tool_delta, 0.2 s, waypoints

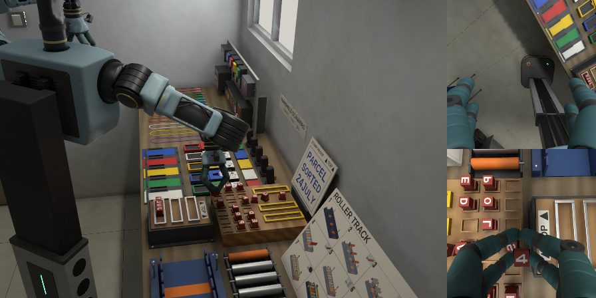R -12 827 1195, 9 89 -44, -98 1 -18, 0, tips 19 -9 127, 19 5 125, -19 16 130, -19 -15 130. L -511 446 1472, 0 100 0, 91 0 -42, 112, tips 19 66 131, 19 -66 131, -19 -66 131, -19 66 131. Base. Camera 911, 1 49 87, 100 -2 0

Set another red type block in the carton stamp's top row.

R522571511499500500519t500491503i500512505m500497499r500503499 L500500500500500500500 B500500500
